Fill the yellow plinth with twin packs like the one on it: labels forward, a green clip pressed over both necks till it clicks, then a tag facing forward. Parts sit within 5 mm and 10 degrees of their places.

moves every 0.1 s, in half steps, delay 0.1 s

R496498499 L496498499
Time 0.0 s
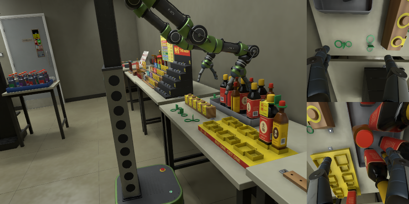C516 R618583561500600500599500517126t500425646i512574647m488574647e555497550 L598583670500600500402500483126t500575645i512426647m488426647e535497659

R496504499501500494500 L502500500501500494500
R494516499502500486500 L510502502503500484500
R490522498506500475500 L514502502507500473500
R486520498508500463500 L512498502509500459500
R486498498510500455500 L498482500511500449500
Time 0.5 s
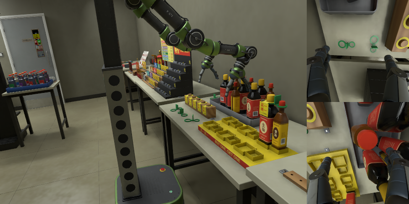C516 R618586561508600501598492517126t500425646i512574647m488574647e550501550 L601584671509600502402509483126t500575645i512426647m488426647e532500659

R488468498510500451500 L482460497512500443500
R492438499510500451500 L470440495512500443500
R494416499510500455500 L473422493513500447500
R500404500509500457500 L481412495512500453500
R504398501509500461500 L488404496509500461500
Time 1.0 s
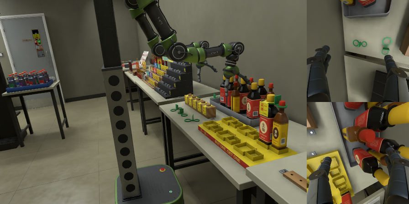C516 R617577561539592507590460516126t500425646i512574647m488574647e527516546 L598575670544589508412545485126t500575645i512426647m488426647e506517654

R506400501508498463500 L494408499508502467500
R506412499505496468500 L494426497510510475500
R502430498496486473500 L493448495519522485500
R497448493482470477500 L490466488533542497500
R490462488467450480500 L485478481545562508500
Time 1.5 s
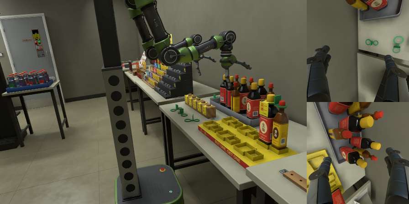C516 R618559561559580510578441518126t500425646i512574647m488574647e516520544 L598559670561579510421562494126t500575645i512426647m488426647e494521652

R485470483452432486500 L482482475554576519500
R479472482442420494500 L481482470557584526500
R475474482435414503500 L479478468556588532500
R473472481435412511500 L479476468553590535500
R472472483437410516500 L477474468548590539500
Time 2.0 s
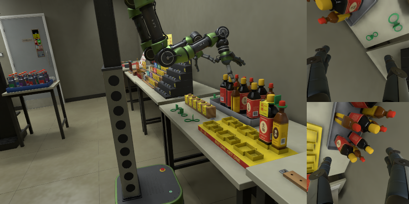C516 R615553558557581512553453571126t500425646i512574647m488574647e511521544 L594555665556583508429543556126t500575645i512426647m488426647e491522649

R472472483440408520500 L477470466544592542500
R470474485443406523500 L477468466539596543500
R470474483449406526500 L477468466535598542500
R470474483453404529500 L477468466532600542500
R470474483459402530500 L477468466526602541500
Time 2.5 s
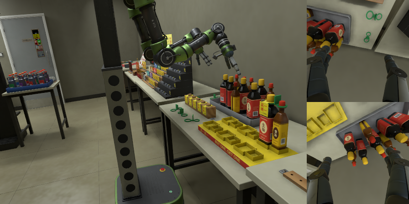C516 R609549556536593508500491600126t500425646i512574647m488574647e510521545 L590550658535594504475506597126t500575645i512426647m488426647e492521646

R470474483462398530500 L477468466522604540500
R470474483468398531500 L477468468516604539500
R472474483474400532500 L477470470510600538500
R474476486481410529500 L478472472505592533500
R480480488488428524500 L484478477502574527500
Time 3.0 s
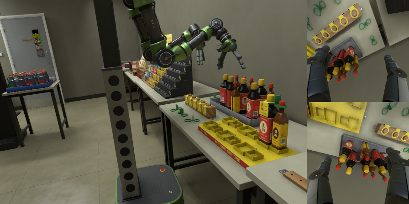C516 R603544552510599503436504577126t500425646i512574647m488574647e509522544 L585544651510599501544495590126t500575645i512426647m488426647e491522645

R487486492493450517500 L489484484499552518500
R493492495496472510500 L493490491500530510500
hold
R496498499 L496498499
hold
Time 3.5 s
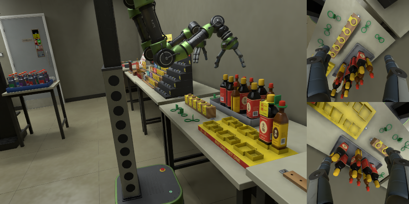C516 R601542551500600500417500556126t500425646i512574647m488574647e510522544 L583542649500600500568500573126t500575645i512426647m488426647e492521645

hold
hold
hold
R496498499
R494498501 L496498499
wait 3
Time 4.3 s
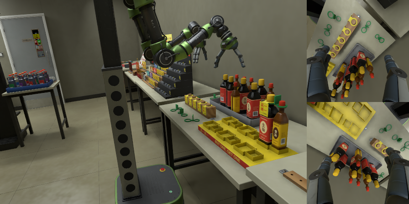C516 R601542551500600500417500556126t500425646i512574647m488574647e509522544 L582542649500600500569500573126t500575645i512426647m488426647e492521645

hold
R506504499500508500500t500506500i500494500m500494500
R517510497500518500500t500512500i500488500m500488500
R537522494500538500500t500511500i500489500m500489500
R558534493500556500500t500511499i500490499m500490499
R579546491500578500500t500511500i500489500m500489500
